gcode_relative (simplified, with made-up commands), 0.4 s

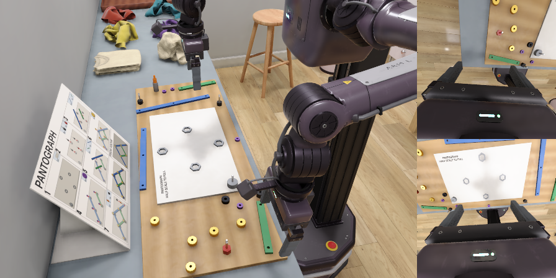R 440 50 1061, 0 0 -100, 0 -100 0, 110. L 350 522 966, 9 -13 -99, 2 -99 14, 110. Base. Camera 540 924 1541, -12 -77 -63, -98 18 -3

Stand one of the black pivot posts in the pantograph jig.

T2 G91 G1 X16.1 Y-27.0 Z-31.5 A-1.5 B0.0 C-8.3 S110.0
